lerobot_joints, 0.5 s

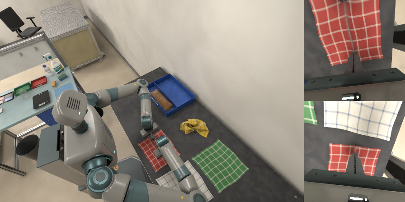R joints 68 33 -93 131 65 -91 -2, 404 -110 30, 0 0 -100, -98 -17 0, 2. L joints 65 27 -96 132 62 -92 26, 367 70 16, 0 0 -100, -98 -18 0, 2. Torso joints 751. Base. Camera 320 -497 1150, 12 63 -77, 93 -35 -13
{"right_j1.pos": 67.5, "right_j2.pos": 33.1, "right_j3.pos": -93.3, "right_j4.pos": 130.7, "right_j5.pos": 65.3, "right_j6.pos": -90.8, "right_j7.pos": -2.0, "right_grip.pos": 2, "left_j1.pos": 65.1, "left_j2.pos": 26.7, "left_j3.pos": -96.0, "left_j4.pos": 132.3, "left_j5.pos": 61.7, "left_j6.pos": -92.4, "left_j7.pos": 26.3, "left_grip.pos": 2, "t1.pos": 751.0, "forward.pos": 0.0, "left.pos": 0.0, "turn_left.pos": 0.0}

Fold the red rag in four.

{"right_j1.pos": 69.0, "right_j2.pos": 33.3, "right_j3.pos": -92.1, "right_j4.pos": 132.1, "right_j5.pos": 67.6, "right_j6.pos": -92.0, "right_j7.pos": -1.2, "right_grip.pos": 0, "left_j1.pos": 68.1, "left_j2.pos": 26.6, "left_j3.pos": -93.2, "left_j4.pos": 134.4, "left_j5.pos": 66.6, "left_j6.pos": -94.4, "left_j7.pos": 27.6, "left_grip.pos": 0, "t1.pos": 751.2, "forward.pos": 0.0, "left.pos": -0.1, "turn_left.pos": 0.0}
